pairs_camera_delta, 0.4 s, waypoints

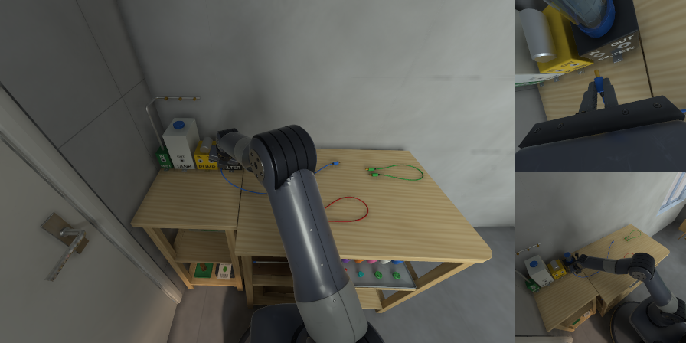R -148 -28 849, -25 33 91, 96 21 19, 14. Base. Camera 658, 0 -72 -69

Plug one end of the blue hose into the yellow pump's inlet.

position x=-42 y=+2 z=-4 rotation rx=-0.1 ry=-0.1 rz=+1.7 grip=-14
